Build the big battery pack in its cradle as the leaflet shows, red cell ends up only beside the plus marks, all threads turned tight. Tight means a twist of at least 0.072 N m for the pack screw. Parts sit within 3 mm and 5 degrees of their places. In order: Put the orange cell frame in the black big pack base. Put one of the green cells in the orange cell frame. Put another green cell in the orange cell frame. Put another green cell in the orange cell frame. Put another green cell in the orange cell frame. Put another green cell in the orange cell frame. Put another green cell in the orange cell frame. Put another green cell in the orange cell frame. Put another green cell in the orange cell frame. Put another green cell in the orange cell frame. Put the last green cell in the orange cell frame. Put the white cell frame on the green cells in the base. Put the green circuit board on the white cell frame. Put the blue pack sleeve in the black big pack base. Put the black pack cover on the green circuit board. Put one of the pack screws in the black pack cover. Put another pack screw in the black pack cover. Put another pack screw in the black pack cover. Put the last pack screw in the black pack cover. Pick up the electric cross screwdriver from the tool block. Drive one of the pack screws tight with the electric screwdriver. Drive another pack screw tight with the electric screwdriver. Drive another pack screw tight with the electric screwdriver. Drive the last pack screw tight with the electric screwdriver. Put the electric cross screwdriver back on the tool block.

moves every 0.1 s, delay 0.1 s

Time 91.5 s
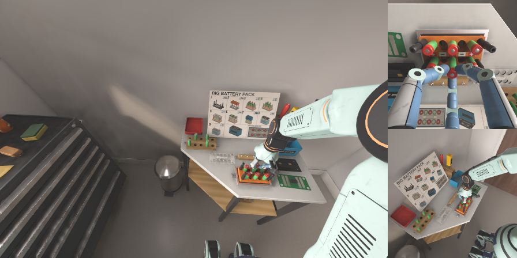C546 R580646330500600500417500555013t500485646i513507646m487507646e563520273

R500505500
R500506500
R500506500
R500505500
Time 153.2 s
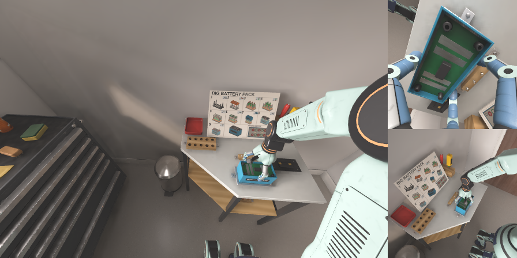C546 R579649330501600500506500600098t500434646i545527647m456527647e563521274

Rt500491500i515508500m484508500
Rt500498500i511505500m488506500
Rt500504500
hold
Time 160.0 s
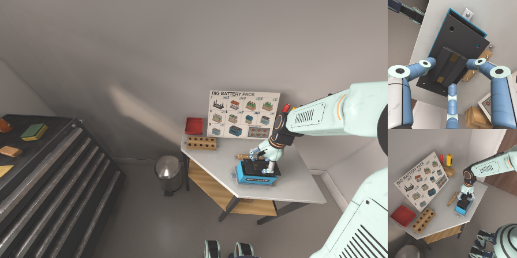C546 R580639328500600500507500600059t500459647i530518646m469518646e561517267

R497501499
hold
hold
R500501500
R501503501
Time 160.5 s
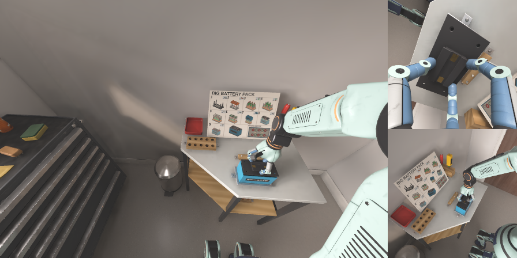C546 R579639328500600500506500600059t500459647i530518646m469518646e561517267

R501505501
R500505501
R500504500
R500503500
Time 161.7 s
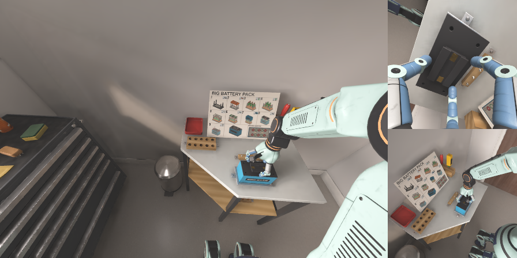C546 R579642328500600500506500600079t500450647i541523646m460524646e562518269

Rt500502500
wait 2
R500491500t500493500i507504500m493504500
R500482500
R500481500t500494500
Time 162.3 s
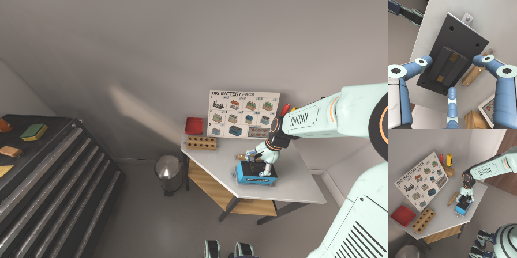C546 R579639328500600500506500600086t500449647i544526647m456525646e561517266

R500486500
R500492500
hold
hold
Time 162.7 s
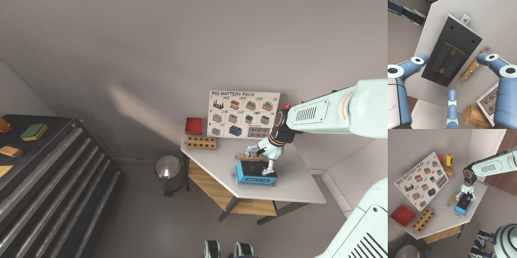C546 R579634328500600500506500600094t500445647i548528646m453527646e560516264

hold
Rt500498500i501501500m498501500
Rt500492502i507504502m492504502
Rt500483502i515508502m485509502
Rt500480500i519511500m481511500
Rt500485499i515509499m485509499
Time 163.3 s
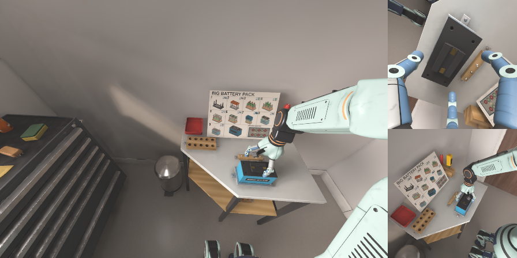C546 R579634328500600500506500600127t500428649i562536648m438536648e560516264

Rt500490498i509505498
Rt500493498m496502499
Rt500496499
Rt500499500
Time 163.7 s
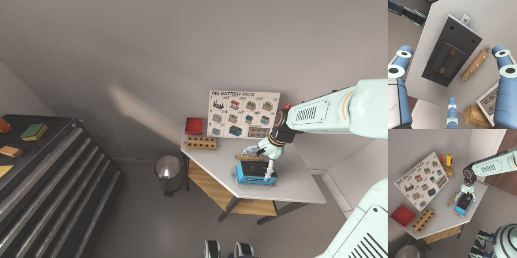C546 R579634328500600500506500600142t500417646i571541647m429541647e560516264

R501496501t500514500i490494500m510494500
R501490502t500513500i489494500
R502491503t500511500i490495500m510495500
R504497505t500506499i491495499m509495499
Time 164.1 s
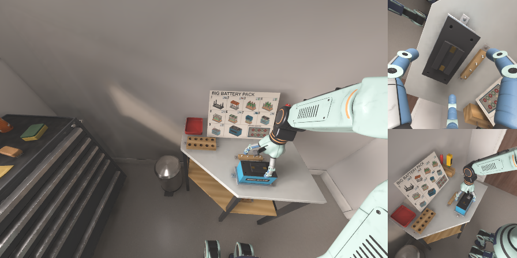C546 R580631329500600500506500600123t500430647i560535647m439535647e560515263

R505502507t500506500i490494500m509495500
R505503507t500505500i490494500m510494500
R505504507t500506500i489494500m510494500
R505504507t500507500i490494500m510494500
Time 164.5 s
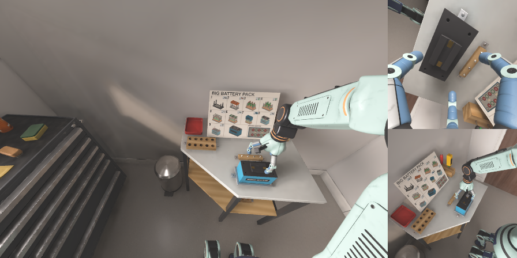C546 R582632332500600499506501600101t500437647i548528647m451528647e562517266

R506503507t500508500i490494500m510494500
R506503507t500508500i490494496m510494497
R505503507t500509500i490494492m510494493
R505503507t500509500i488493487m510494489
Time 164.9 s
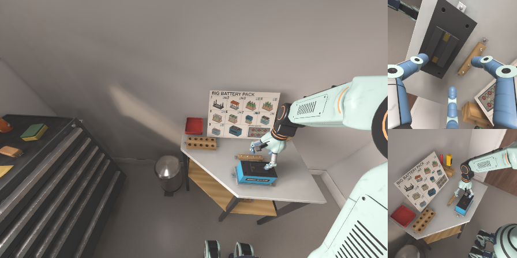C546 R585634335500600499506501600073t500448647i535520643m464521644e563518270

R505504507t500509499i490494490m510494489
R505504508t500512493i491495494m510494493
R506503508t500512489i491495498m509495496
R506503507t500512488i489493499m508495499
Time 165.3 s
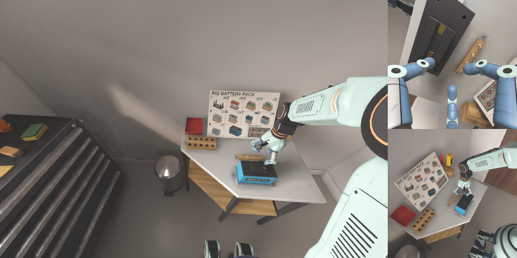C546 R587635338500600499506501600045t500462640i523513633m476514633e564520273

R505503507t500510492i490494499m510494499
R505503507t500508496i495497500m505498500
R505504508t500506499i497498500m505498500
R506504507t500505500m503498500
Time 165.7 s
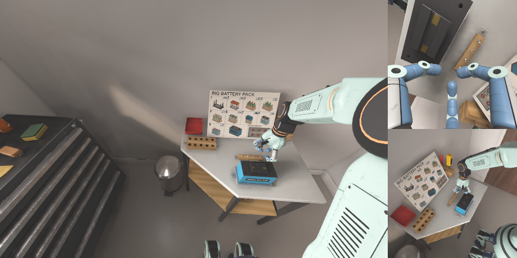C546 R589637342500600499506501600025t500473633i515508633m484510633e566522276

R506503507t500505500
R505503507t500507500
R505503507t500506500
R505503508t500505500
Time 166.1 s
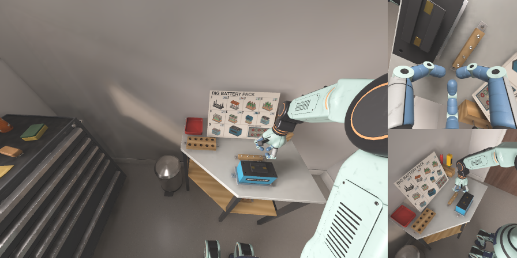C546 R592638345500600500506500600017t500481633i514507633m486508633e567525279

R505504507t500501499i498499499m502499499
R505504507t500502498i495498497m505498497
R505503507t500502500i500501500m500501500
R506503508m498501501
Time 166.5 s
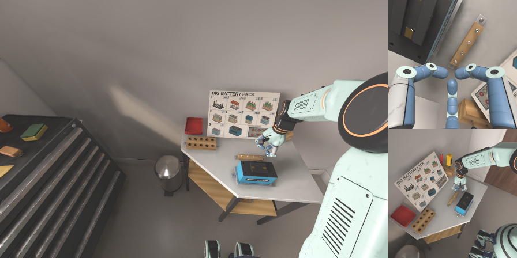C546 R594640348500600499506501600011t500484631i511506631m489507631e569527282

R506504508
R505505507
R505509507
R505515507
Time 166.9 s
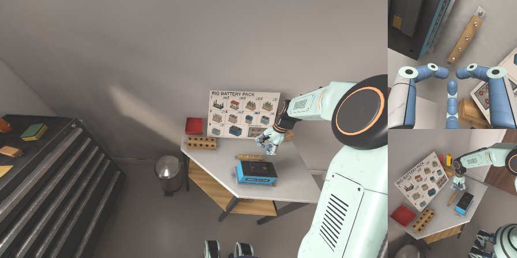C546 R597642351500600499506501600015t500485632i513508632m486508632e570530285

R505524506
R503534504
R502535502
R501527501
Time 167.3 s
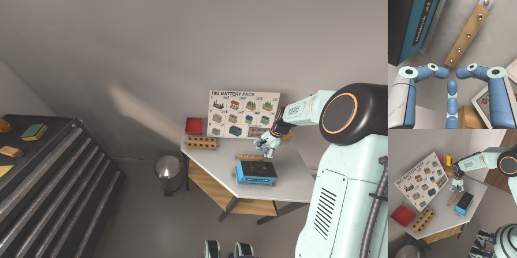C546 R598656353499600499506501600015t500485632i513508632m486508632e573537292

R500516500
hold
hold
R500500500
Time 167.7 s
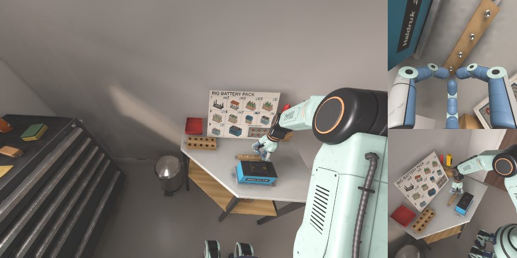C546 R598660353500600500506500600015t500485632i513508632m486508632e574539294

hold
R500503499
R501508498
R501511498
R500513499
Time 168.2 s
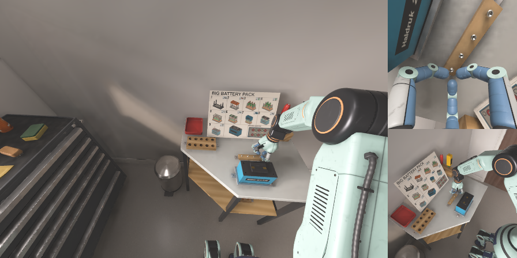C546 R598662353500600500506500600015t500485632i513508632m486508632e574540295

R500512499
R500508500
R500504500
hold
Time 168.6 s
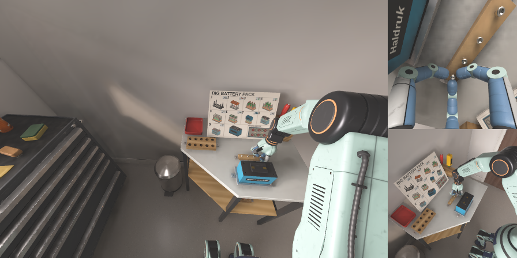C546 R598666353500600500506500600014t500485632i513508632m487507632e575542296

hold
Rt500504501i496497501m504498501
hold
Rt500505500i496497500m504498500
Rt500505500i496497500m504498500
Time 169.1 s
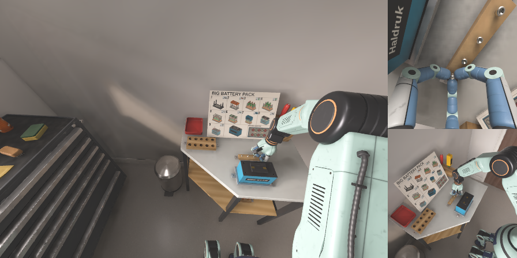C546 R598666353500600500506500600007t500489633i510506633m490506633e575542296

Rt500500499i499499499m501500499
Rt500500499i498499498m502499498
hold
Rm502499499
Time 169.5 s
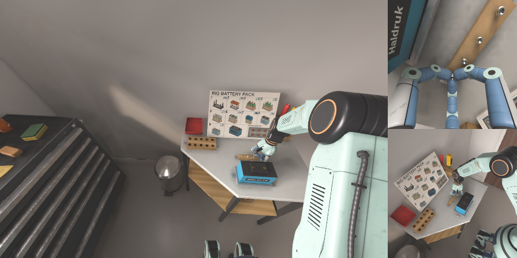C546 R598666353500600500506500600006t500489632i509505632m490505632e575542296

hold
hold
R500497500
R500493500
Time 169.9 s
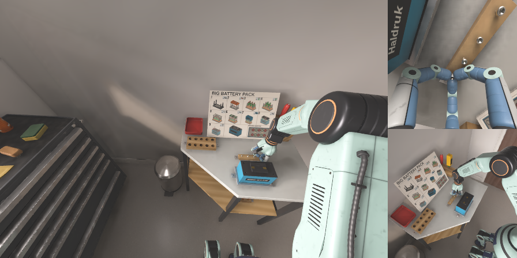C546 R598666352500600500506500600006t500489632i509505632m490506632e575541296

R500484500
R500476499
R500466496500501500500
R499459491500502500500
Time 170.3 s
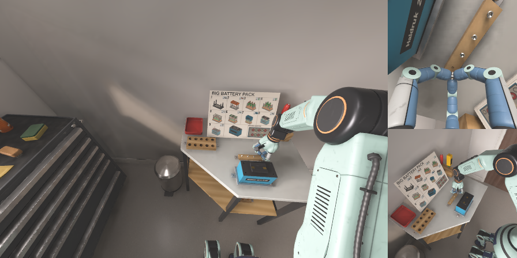C546 R598656352500600500507500600006t500489632i509505632m490505632e573536291

R497460479500504500500
R496467467500506500500
R495478461499507500500
R495489461499507500500
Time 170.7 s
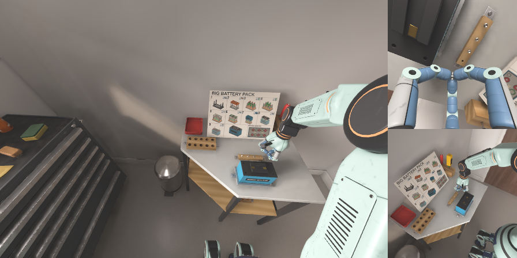C546 R597641339500600501515499599006t500489632i509505632m490505632e569524277

R497498472499505500500
R498503484499503500500
R499504493
hold
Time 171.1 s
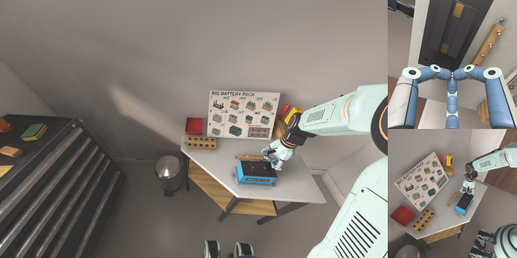C546 R596641331500600500520500598006t500489632i509505632m490505632e567520272

hold
hold
R500501500
R500502499
R500504499
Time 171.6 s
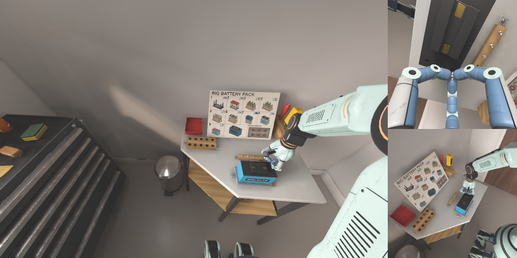C546 R596642330500600500520500598006t500489632i509505632m490505632e568520272

R500505500
R500505500
R500504500
R500503500
